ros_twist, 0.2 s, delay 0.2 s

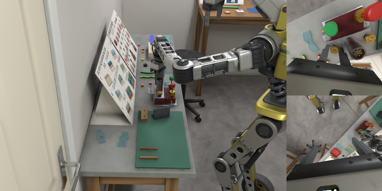R 339 36 363, 0 0 -100, 0 100 0, 110. L 475 278 73, 0 0 -100, -9 100 0, 32. Camera -366 1484 889, 53 -67 -52, -78 -62 1

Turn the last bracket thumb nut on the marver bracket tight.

right_twist: {linear: {x: 0.000, y: 0.000, z: 0.000}, angular: {x: 0.00, y: 0.00, z: 0.00}}
right_gripper: {position: 0.110}
left_twist: {linear: {x: 0.000, y: 0.000, z: 0.000}, angular: {x: 0.00, y: 0.00, z: 2.05}}
left_gripper: {position: 0.032}
